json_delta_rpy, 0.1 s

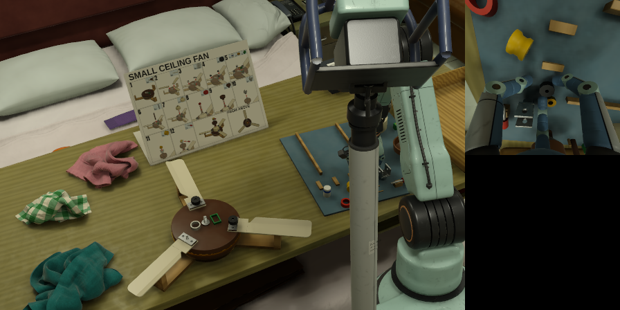R 395 -137 25, 0 0 -100, 89 -46 0, 38, tips 0 -27 147, 23 14 147, -23 14 146. Base. Camera -707 728 1290, 70 -28 -65, -42 -91 -6

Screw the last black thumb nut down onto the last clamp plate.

{"arm": {"grip": 0.23, "thumb": {"thumb_x": 0.0, "thumb_y": 6.0, "thumb_z": -0.1}, "index": {"index_x": -4.5, "index_y": -3.1, "index_z": 0.0}, "middle": {"middle_x": 3.7, "middle_y": -3.0, "middle_z": -0.3}}}
